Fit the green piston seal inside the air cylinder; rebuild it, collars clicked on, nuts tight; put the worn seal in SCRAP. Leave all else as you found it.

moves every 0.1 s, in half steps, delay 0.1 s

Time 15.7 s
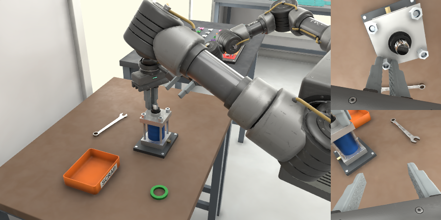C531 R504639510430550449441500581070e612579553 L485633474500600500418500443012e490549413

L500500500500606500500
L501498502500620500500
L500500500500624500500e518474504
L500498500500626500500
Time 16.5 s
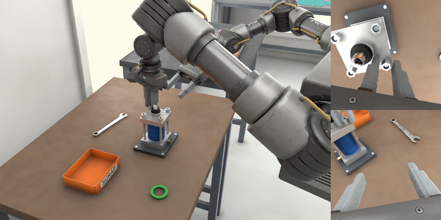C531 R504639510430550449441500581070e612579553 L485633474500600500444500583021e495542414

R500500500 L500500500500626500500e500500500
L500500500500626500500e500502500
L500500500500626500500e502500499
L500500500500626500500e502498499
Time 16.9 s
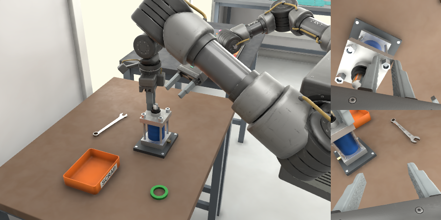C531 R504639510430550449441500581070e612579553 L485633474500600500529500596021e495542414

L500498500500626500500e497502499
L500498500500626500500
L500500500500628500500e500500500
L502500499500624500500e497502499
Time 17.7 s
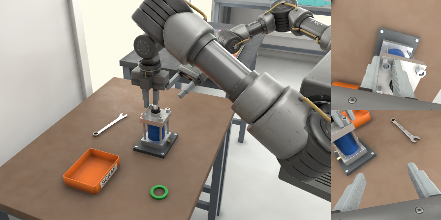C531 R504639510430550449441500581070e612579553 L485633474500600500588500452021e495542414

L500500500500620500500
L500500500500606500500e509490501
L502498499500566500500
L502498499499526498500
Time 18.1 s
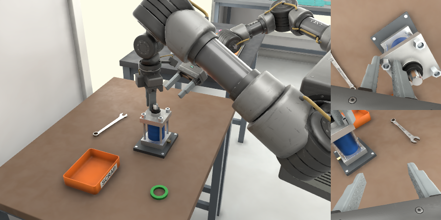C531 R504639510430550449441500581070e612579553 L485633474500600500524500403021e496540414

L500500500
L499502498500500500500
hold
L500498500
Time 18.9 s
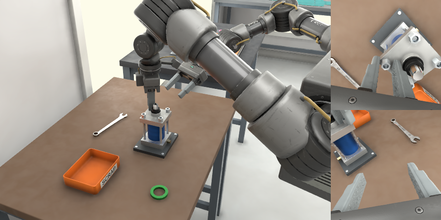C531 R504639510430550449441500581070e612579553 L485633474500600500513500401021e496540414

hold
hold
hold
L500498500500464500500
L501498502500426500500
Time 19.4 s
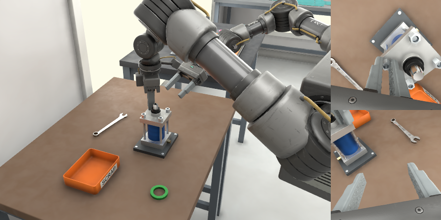C531 R504639510430550449441500581070e612579553 L485633474500600500512500401012e496540414

L501498502500398500500
L501498502500390500500
L501498502500384500500
L501498502500382500500
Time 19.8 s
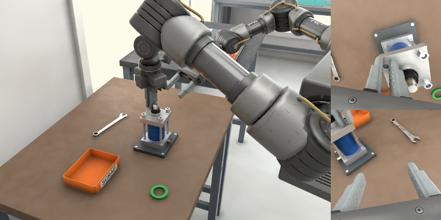C531 R504639510430550449441500581070e612579553 L485633474500600500568500427012e494544414

L501498502500384500500
L501498502500384500500e493510498
L501498502500384500500e497502499
L501498502500382500500e502498499
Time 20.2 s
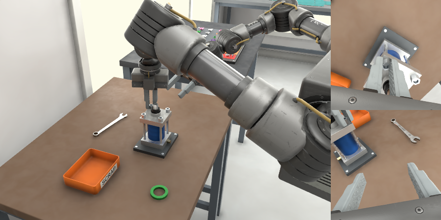C531 R504639510430550449441500581070e612579553 L485633474500600500600500500012e491548414

L501498502501382502500e502496499
L501498502501384502500e500500500
L501498502500382500500e502496499
L501498502500382500500e502498499
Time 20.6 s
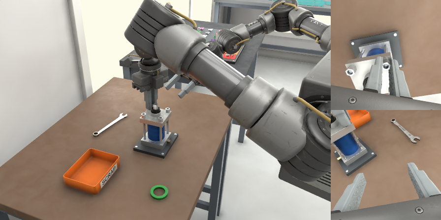C531 R504638510430550449441500581070e612579553 L485633474500600500567500574012e491548414

L501498502501384502500e502498499
L501498502501382502500e497502499
L501498502500382500500e500500500
L501498502500382500500e500500500
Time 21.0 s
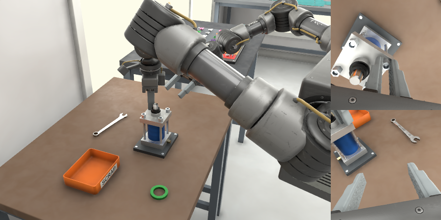C531 R504639510430550449441500581070e612579553 L485633474500600500501500600012e491548413

L500498500500382500500e500500500
L500498500500382500500e502496499
L500498500500382500500e503498501
L500498500500384500500e503498501
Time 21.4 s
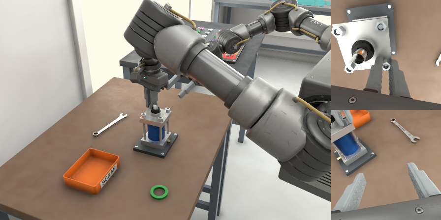C531 R504639510430550449441500581070e612579553 L485633474500600500420500560012e491548413

L500498500500384500500e503496501
L500498500500384500500e501500502
L500498500500388500500e501500502
L500498500500402500500e501500502
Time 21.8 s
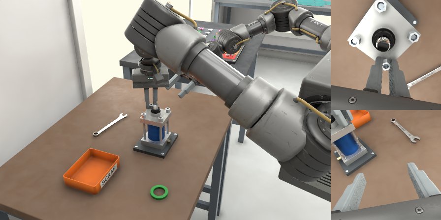C531 R504639510430550449441500581070e612579553 L485633474500600500402500482012e491548413

L500498500500438500500
L500500500500474500500
hold
hold
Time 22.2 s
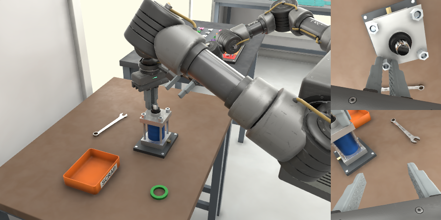C531 R504639510430550449441500581070e612579553 L485633474500600500420500440012e491548413

L500500500500508500510
L500500500500520500509
L500500500500550500500
L500500500500580500500
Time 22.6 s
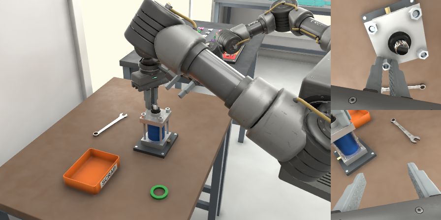C531 R504639510430550449441500581070e612579553 L485633474500600500418500442012e491548413

L502498499500604500500e516474503
L502498499500618500500
L500498500500624500500
L500500500500626500500
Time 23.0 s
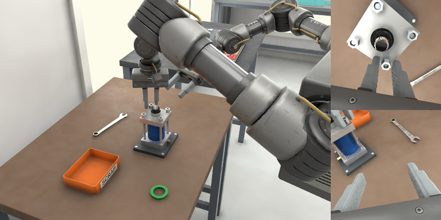C531 R504639510430550449441500581070e612579553 L485632474500600500400500508021e494544414

L500500500500626500500e506492500
L500500500500626500500
L500500500500624500500e497502499
L500498500500626500500e497502497
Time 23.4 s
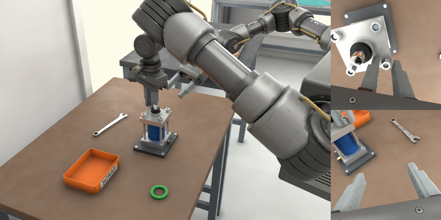C531 R504639510430550449441500581070e612579553 L485633474500600500444500583021e496541414

L499500498500626500500e497502497
L499500498500626500500e502498499
L500500500500626500500e499500498
L501500502500626500500e500500500
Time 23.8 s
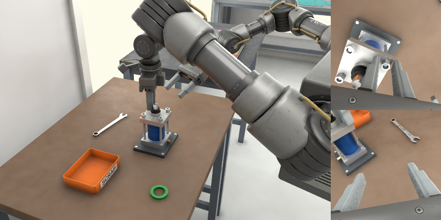C531 R504639510430550449441500581070e612579553 L485633474500600500529500596021e495542414

L500500500500628500500e500500500
L500500500500626500500e499500498
L500498500500626500500e499500498
L500500500500624500500e502498499
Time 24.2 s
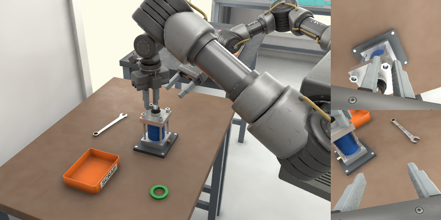C531 R504639510430550449441500581070e612579553 L485633474500600500593500538021e495542414

L500500500500626500500e502498499
L502500499500626500500e499500498
L500498500500628500500e500498500
L499500498500624500500e500500500
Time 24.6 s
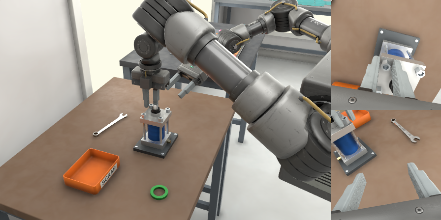C531 R504639510430550449441500581070e612579553 L485633474500600500588500452021e496541414

L500500500500618500500
L500500500500606500500
L500498500500568500500
hold
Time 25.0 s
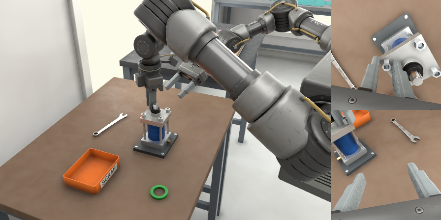C531 R504639510430550449441500581070e612579553 L485633474500600500532500405021e497540414

hold
hold
L500500500500500500479
hold
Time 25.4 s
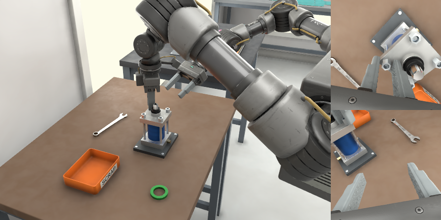C531 R504639510430550449441500581070e612579553 L485633474500600500513500401021e497539414

hold
hold
hold
hold
L500498500500464500500
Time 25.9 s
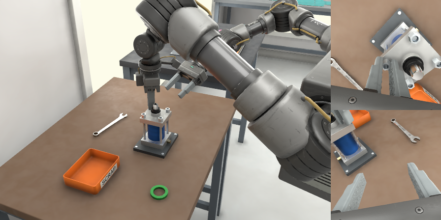C531 R504639510430550449441500581070e612579553 L485633474500600500512500401012e497539414

L500498500500426500500
L500498500500398500500
L500498500500390500500
L500498500500384500500
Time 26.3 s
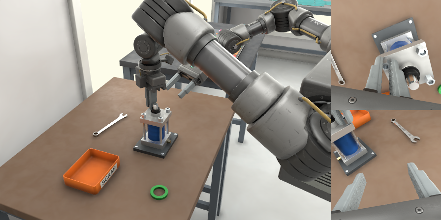C531 R504639510430550449441500581070e612579553 L485633474500600500552500415012e495542414

L500498500500382500500
L500498500500382500500
L500498500500384500500
L500498500500384500500e493508498
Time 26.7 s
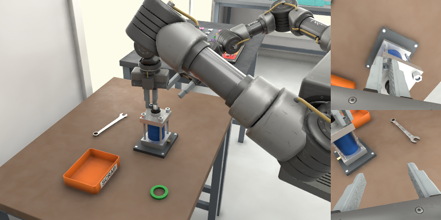C531 R504639510430550449441500581070e612579553 L485633474500600500600500491012e492547414

L500498500500382500500e499498498
L500498500501384502500e502496499
L500498500501382502500e502496499
L500498500500382500500e502496499
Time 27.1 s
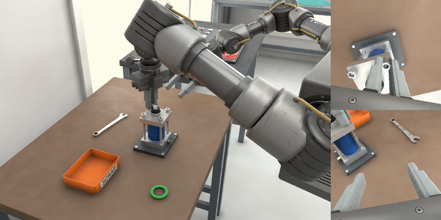C531 R504639510430550449441500581070e612579553 L485633474500600500574500567012e491548413

L500498500500384500500e502496499
L500498500500382500500e502498499
L500498500500382500500e500500500
L500498500500382500500e498502501
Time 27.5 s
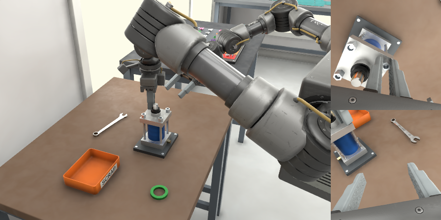C531 R504639510430550449441500581070e612579553 L485632474500600500501500600012e491548413

L500498500500384500500e498502501
L500498500500384500500e503498501
L500498500500382500500e500500500
L500498500500382500500e501498502
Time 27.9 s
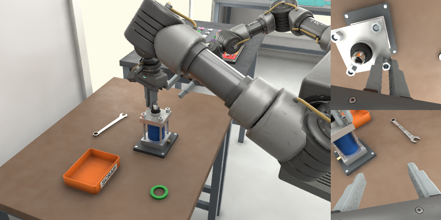C531 R504639510430550449441500581070e612579553 L485632474500600500427500568012e491548413

L500498500500384500500e503496501
L500498500500384500500e503498501
L500498500500384500500e503498501
L500498500500388500500
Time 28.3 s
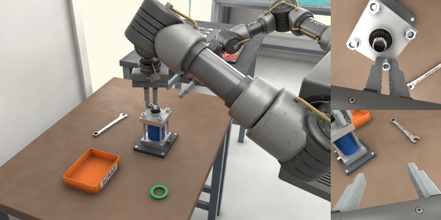C531 R504639510430550449441500581070e612579553 L485632474500600500400500492012e491548413

L500498500500402500500e496508501
L500498500500438500500
L500498500500476500500
hold
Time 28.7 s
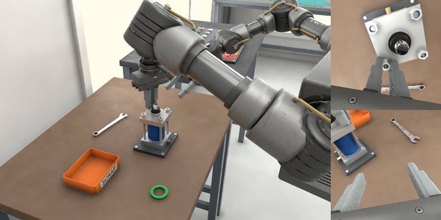C531 R504639510430550449441500581070e612579553 L485632474500600500420500440012e490549413

hold
L500498500500508500510
L500498500500518500509
L500498500500546500500
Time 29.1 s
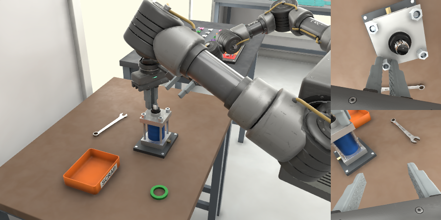C531 R504639510430550449441500581070e612579553 L485632474500600500419500441012e490549413

L500500500500578500500
L502500499500602500500
L502500499500614500500e515474501
L500500500501620502500
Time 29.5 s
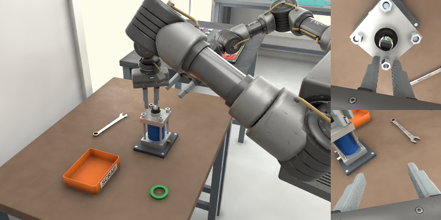C531 R504639510430550449441500581070e612579553 L485632474500600500400500495021e492547413

L499500498501622502500
L499500498500622500500
L500498500500622500500e509490501
L500498500500620500500e503498501
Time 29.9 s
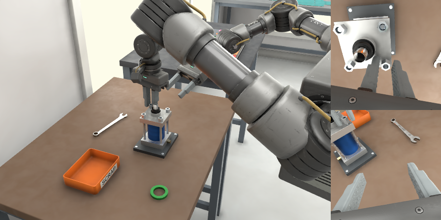C531 R504639510430550449441500581070e612579553 L485632474500600500431500572021e495542414

L500500500500620500500e500500500
L500500500500622500500e503498501
L502500499500622500500e501500502
L500500500500622500500e498502501
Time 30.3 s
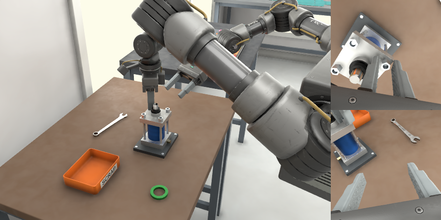C531 R504639510430550449441500581070e612579553 L485632474500600500509500600021e495541414

L500500500500620500500e500500500
L500500500500622500500e500500500
L500498500500622500500e497504499
L500498500500622500500
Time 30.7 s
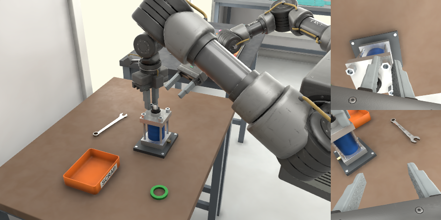C531 R504639510430550449441500581070e612579553 L485632474500600500574500567021e495541414

L499500498500622500500e502498499
L500500500500616500500e499500498
L500500500500602500500
L500500500500566500500
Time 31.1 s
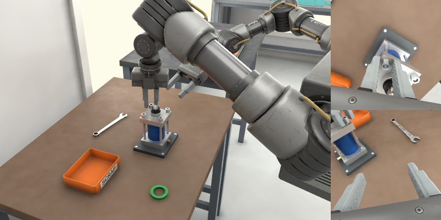C531 R504639510430550449441500581070e612579553 L485632474500600500598500480021e495541414

hold
hold
hold
L500500500500500500479
hold
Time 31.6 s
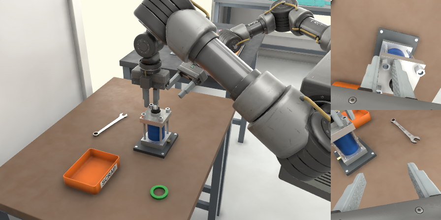C531 R504639510430550449441500581070e612579553 L485632474500600500592500461021e496540414

hold
hold
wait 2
L499500498500462500500
L499500498500424500500
